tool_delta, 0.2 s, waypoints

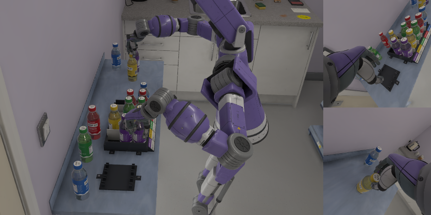R -144 910 1811, -1 100 1, -47 -1 88, 30, tips 16 24 124, 24 69 125, 6 69 125, -10 40 66. L -66 838 1019, -1 100 0, 83 1 -56, 39, tips 15 -20 125, 24 -74 126, 6 -74 125, -10 -40 66. Base. Camera 1082, 1 58 82, 100 -3 0

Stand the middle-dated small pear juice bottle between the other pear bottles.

R500500501500500500493t499503500i500495500m500497500r500500499 L500500500500500500501t500500500i500499500m500499500r500500500 B500500500
